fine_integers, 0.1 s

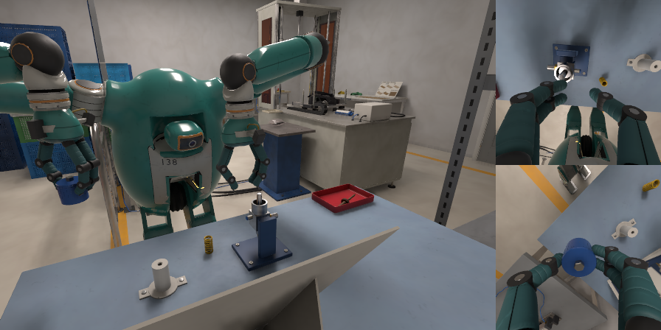R 354 -273 222, 0 0 -100, 65 76 0, 39, tips 0 -29 145, 12 27 146, -12 28 147. L 442 65 191, 1 3 -100, -1 -100 -3, 33, tips 0 25 145, 12 -25 146, -12 -25 147. Base. Camera 940 -181 424, -84 43 -33, 46 89 -1
35433,-27251,22246,-10851,-29439,28,3892,0,-2872,14523,1152,2687,14635,-1151,2773,14651,44219,6531,19140,-31087,117,-190,3318,0,2547,14542,1151,-2485,14635,-1152,-2477,14690,0,0,0

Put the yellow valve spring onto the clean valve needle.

35433,-27260,22277,-10850,-29435,22,2441,0,-580,13739,1151,1025,14155,-1151,976,14153,42247,2435,17355,-31340,104,-35,3311,0,2521,14572,1152,-2525,14669,-1151,-2541,14690,0,-3,0
